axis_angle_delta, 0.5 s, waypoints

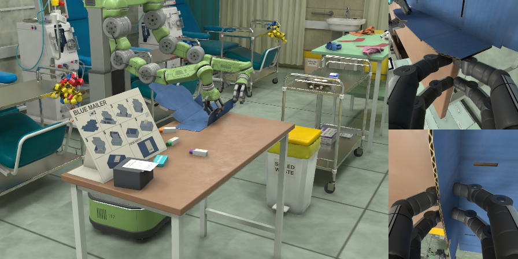R 608 -112 45, 14 31 -94, -99 -1 -15, 0, tips 19 -7 144, 18 6 144, -18 3 143, -18 -11 143. L 637 138 52, 13 -81 -57, -9 56 -82, 0, tips 18 5 146, 18 -8 146, -18 -5 146, -18 7 146. Base. Camera 1568 -2400 794, -41 86 -32, 90 43 0

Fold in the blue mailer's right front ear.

right position: -0.3 0.0 -1.3; rotation: -0.83 0.43 -0.36 1.0; thumb: 0.0 2.1 -1.3; index: 0.0 -2.8 -1.9; middle: 0.0 -3.0 -2.0; ring: 0.0 3.0 -1.7
left position: -6.7 -5.5 -0.4; rotation: 0.03 0.02 -1.00 7.6; thumb: 0.0 -0.2 -0.1; index: 0.0 0.3 -0.1; middle: 0.0 0.4 -0.2; ring: 0.0 -0.5 -0.2
base: 0.0 0.0 0.0
